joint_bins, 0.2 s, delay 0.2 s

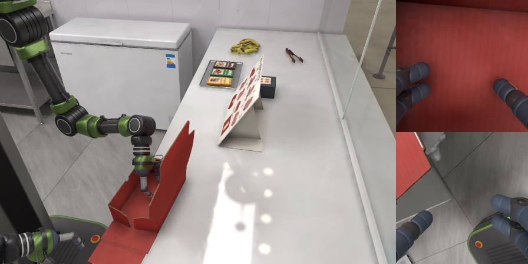R joints 38 -19 115 68 -91 87, 401 -258 799, 38 30 -88, -45 -76 -46, 60, tips 0 -39 145, 12 37 147, -12 38 147. L joints -13 11 97 36 -88 96, 568 53 822, 28 0 -96, -11 -99 -4, 65, tips 0 42 146, 12 -41 146, -12 -40 146. Torso joints 586. Base. Camera 905 -690 1661, -19 78 -60, 98 22 -1

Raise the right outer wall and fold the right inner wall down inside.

130 127 117 131 133 113 122 128 128 128 128 128 128 128 128 128 128 128 128 128 128 128 152 128 128 128 128 128 128 128 127 128 128 128 128 128
